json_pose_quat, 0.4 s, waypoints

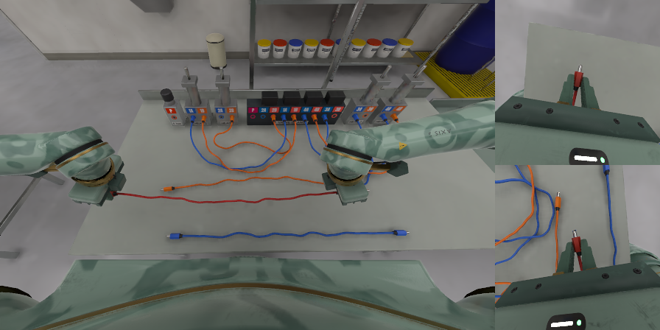R 318 -259 102, 3 -41 -91, -100 -7 0, 14. L 314 371 103, 2 41 -91, 100 -6 -1, 14. Base. Head 0 58. Camera 142 0 521, 53 0 -85, 0 -100 0
{"right": {"position": [0.318, -0.259, 0.102], "rotation": [0.144, 0.716, -0.665, 0.155], "gripper": 0.014}, "left": {"position": [0.314, 0.371, 0.103], "rotation": [0.147, -0.711, -0.671, -0.150], "gripper": 0.014}, "base": [0.000, 0.000, 0.000], "head": [0.001, 1.014]}

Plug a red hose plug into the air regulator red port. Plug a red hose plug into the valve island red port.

{"right": {"position": [0.463, -0.193, 0.106], "rotation": [0.079, 0.856, -0.472, 0.195], "gripper": 0.000}, "left": {"position": [0.457, 0.353, 0.105], "rotation": [0.105, -0.853, -0.478, -0.180], "gripper": 0.000}}
